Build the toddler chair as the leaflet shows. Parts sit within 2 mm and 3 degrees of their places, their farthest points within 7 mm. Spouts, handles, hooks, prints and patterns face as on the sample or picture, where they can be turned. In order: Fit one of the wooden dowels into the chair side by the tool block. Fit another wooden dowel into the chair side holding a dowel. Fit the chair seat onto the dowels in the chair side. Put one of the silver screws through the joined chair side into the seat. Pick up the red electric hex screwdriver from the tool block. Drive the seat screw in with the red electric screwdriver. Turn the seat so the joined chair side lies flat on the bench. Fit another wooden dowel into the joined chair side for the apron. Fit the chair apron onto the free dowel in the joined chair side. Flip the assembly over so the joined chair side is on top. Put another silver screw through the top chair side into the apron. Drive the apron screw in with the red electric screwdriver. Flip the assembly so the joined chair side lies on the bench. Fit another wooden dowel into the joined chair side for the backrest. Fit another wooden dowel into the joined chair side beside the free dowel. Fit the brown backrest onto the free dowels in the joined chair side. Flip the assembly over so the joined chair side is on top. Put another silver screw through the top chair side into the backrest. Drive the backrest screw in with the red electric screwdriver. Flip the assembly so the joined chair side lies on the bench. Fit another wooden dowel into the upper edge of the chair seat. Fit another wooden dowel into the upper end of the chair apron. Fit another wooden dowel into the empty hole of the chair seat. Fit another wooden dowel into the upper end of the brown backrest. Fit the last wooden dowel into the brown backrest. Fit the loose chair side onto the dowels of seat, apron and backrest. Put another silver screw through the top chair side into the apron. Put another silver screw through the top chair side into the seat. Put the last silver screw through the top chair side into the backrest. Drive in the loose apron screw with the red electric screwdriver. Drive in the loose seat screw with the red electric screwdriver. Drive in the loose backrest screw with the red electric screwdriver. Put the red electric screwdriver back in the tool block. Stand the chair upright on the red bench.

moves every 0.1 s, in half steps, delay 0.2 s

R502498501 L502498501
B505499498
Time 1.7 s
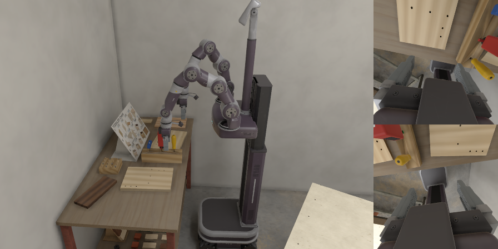C527 R495716704500600500504500600094e533602718 L469734635501600500503500600094e507618636

B517496492
B529493487
B533493485
B526494488
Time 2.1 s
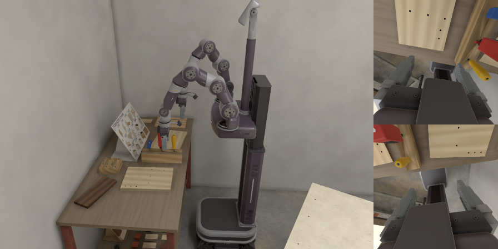C527 R492715706499600500505500600094e530602719 L465734638500600500505500600094e504619637

hold
hold
hold
hold
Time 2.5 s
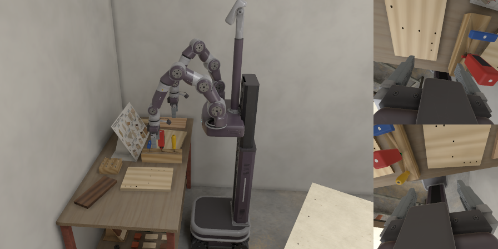C527 R480717713501600500508500600094e521602724 L451736645502600499507500600094e492618643

hold
hold
hold
hold
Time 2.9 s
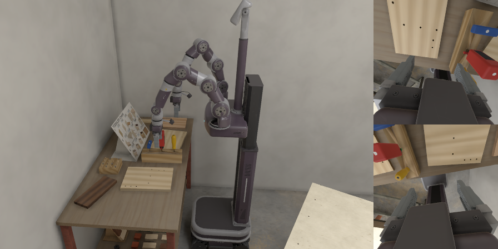C527 R483716711500600500508500600094e521602723 L454734644501600500507500600094e492619642

hold
hold
L489504502501500503500
L472510506501500506500
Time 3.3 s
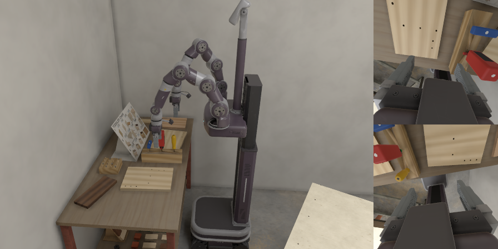C527 R483716711500600500508500600094e521602724 L454734644501600500507500600094e492618642

L451518508501500510500
L433526511500500514500
L416532514501498520500
L402536517501498524460
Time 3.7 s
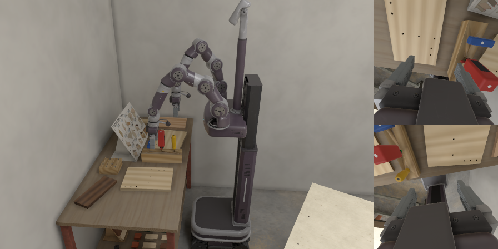C527 R483716712500600500508500600094e521602724 L446738645495600500507500600094e489622643

L395538517502500526460
L394538518502500526460
L394538518501498527467
L394538518501498527500
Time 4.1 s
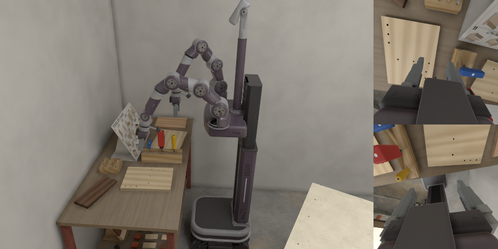C527 R483716712500600500508500600094e521602724 L427745648482598501506500600054e481633645

L395538517502500526500
L398536516502500526500
L408532516501500524500
L423526514500500522500
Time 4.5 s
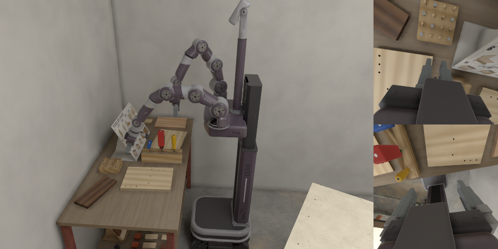C527 R483716712500600500508500600094e521602724 L404755652465594502505500600021e473650647

L446516510502500516500
L467508507502500511500
L485502504
L496498502
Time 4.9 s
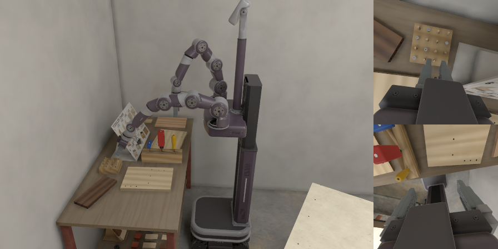C527 R483716712500600500508500600094e522602724 L386761655452588502505500600021e469666648

hold
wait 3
L504496501
hold
hold
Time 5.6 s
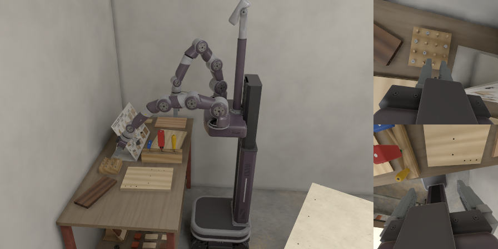C527 R483716712500600500508500600094e521602724 L385762655450587503505500600021e469669648

hold
L500504500
L498512499
L498522499499498502500
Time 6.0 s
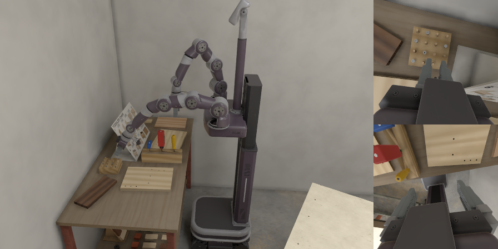C527 R483716712500600500508500600094e521602724 L385762655450587503505500600021e469668648

L497530498
L497534498500498500500
L498534499
L500528500
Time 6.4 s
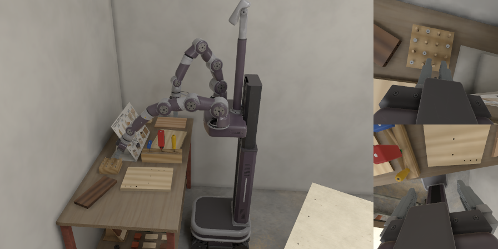C527 R483716712500600500508500600094e521602724 L384768654450587502504500600021e469674648

L500520500
L503512499
L503508499
hold
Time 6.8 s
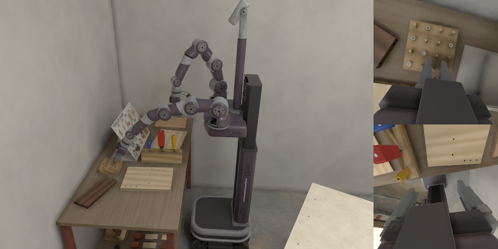C527 R483716712500600500508500600094e521602724 L383774654450587502504500600021e469683648

hold
hold
L504498501500500500479
hold
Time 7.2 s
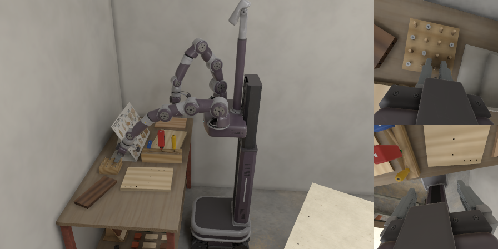C527 R483716712500600500508500600094e521602724 L383775654450587502504500600021e469684648

hold
hold
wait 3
R507500512500502500500
R514502526500506500500
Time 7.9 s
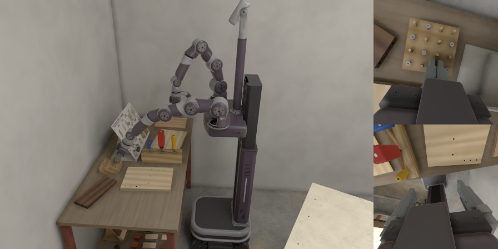C527 R483716712500600500508500600094e521602724 L384775654450587502504500600006e469684648

R522506546500510500500
R533510565500514500500
R540512584500516500500
R544514596502518501500
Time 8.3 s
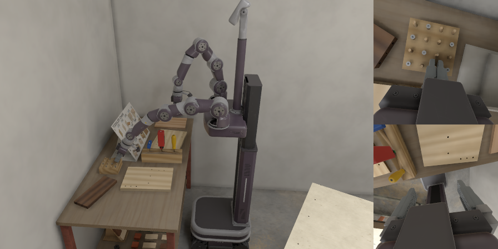C527 R485717717500600500512500599094e523601726 L384775654450587502504500600006e469684648

R548514601502520501500
R548514601503522499500
R548514601503522499500
R550514603503520499500e513506552
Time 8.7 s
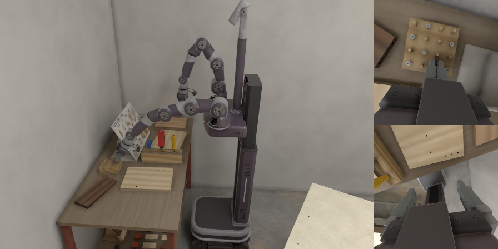C527 R495720739500600499528501596094e526600736 L384775654450587502504500600006e469684648

R550514603503520499500e514508555
R550514603503520499500e510510557
R550514603503522499500
R551514601504522498500
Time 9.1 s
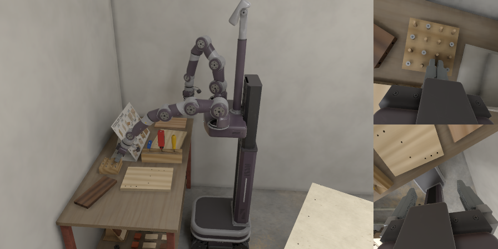C527 R505724761499600499542502591094e529602747 L384775654450587502504500600006e469684648

R551514601504520498500
R549514600503520499500
R544512589503518499500
R537510575502516497500
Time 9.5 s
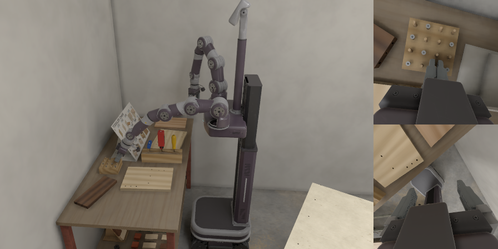C527 R515727783499600499556501583094e532605761 L384775654450587502504500600006e469684648

R528508552502510497500
R519504532503506499500 L501498498
R509500516
hold
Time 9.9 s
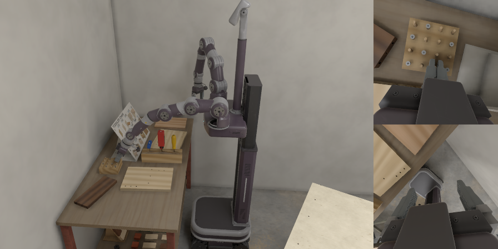C527 R522730797500600499564501577094e535609772 L384775654450587501504500600006e469684648

hold
hold
R503498499
hold
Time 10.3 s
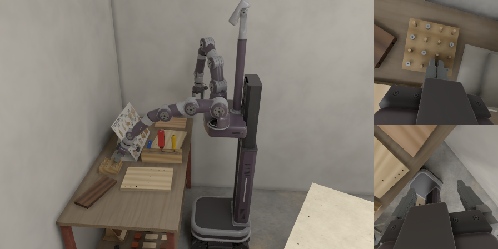C527 R523730799500600500565500576094e536609773 L383775654450587502504500600006e469684648

hold
L503492499
L503482499
L501464498
L503446499
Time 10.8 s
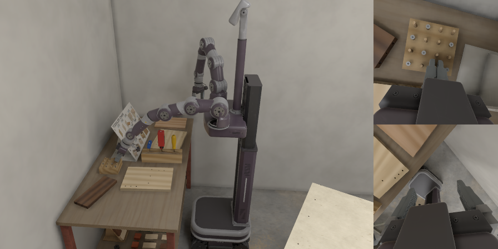C527 R523730799500600500565500576094e536609773 L384774654450587502504500600006e469683648

L504424501
L507408504
L513400516500502500500
L523404527500504500500
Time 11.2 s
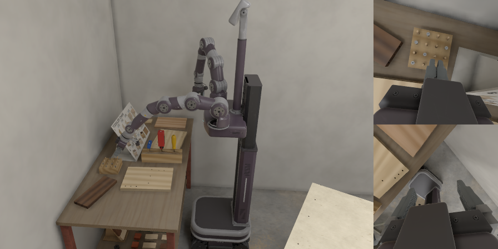C527 R523730799500600500565500576094e536609773 L384760655450586502504500600006e469671648

L533410544499504497500
L541420558499506497500
L548438568501508498500
L554454577501510498500
